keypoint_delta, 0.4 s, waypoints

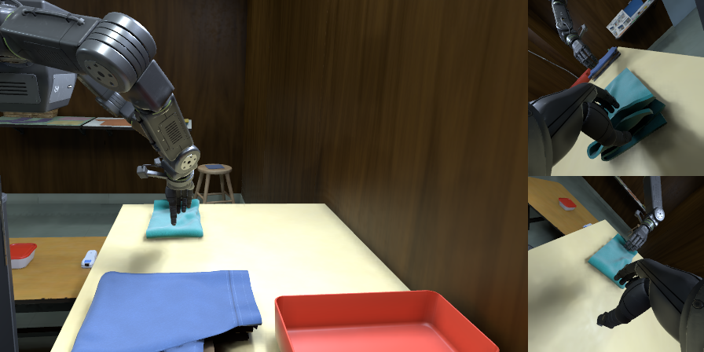R -203 348 1039, -1 100 3, -17 -3 99, 64, tips 12 1 105, 18 78 105, 3 78 105, -11 78 102, -23 77 91. L -255 411 1343, 4 97 -25, -16 25 96, 44, tips 12 -11 105, 17 -68 105, 3 -68 105, -11 -68 103, -23 -71 92. Base. Camera 454, 1 23 97, 100 -4 0

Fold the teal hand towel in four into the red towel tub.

R500500500501500496499500504t500500500m500500500l499502499 L500499500495503529501500490t500510500i500491500m500490500r500491500l501492498
